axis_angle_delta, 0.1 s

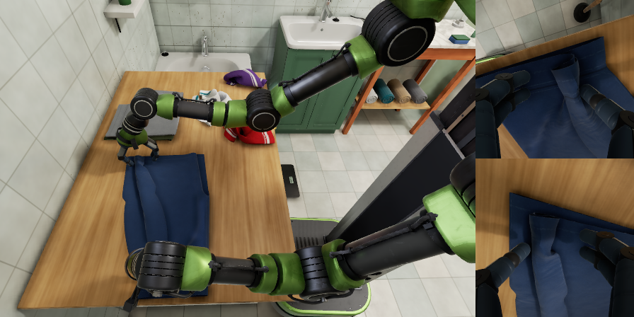R 782 -143 880, 0 0 -100, -89 -46 0, 60, tips 0 -39 145, 12 38 147, -12 38 147. L 630 241 880, -5 -1 -100, 94 -33 -5, 60, tips 0 39 145, 12 -38 147, -12 -38 146. Base. Camera 454 382 1564, -1 -62 -78, -100 -2 3

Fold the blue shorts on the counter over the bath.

right position: -0.7 0.4 0.2; rotation: -0.12 -0.86 -0.50 2.0; gripper: 6.0; thumb: 0.0 -0.1 0.1; index: 0.0 0.0 0.0; middle: 0.0 0.1 0.0
left position: 0.0 -0.9 0.2; rotation: 0.12 -0.94 0.31 1.6; gripper: 5.9; thumb: 0.0 0.0 0.0; index: 0.0 -0.1 -0.1; middle: 0.0 0.0 0.0
base: 0.0 0.0 0.0
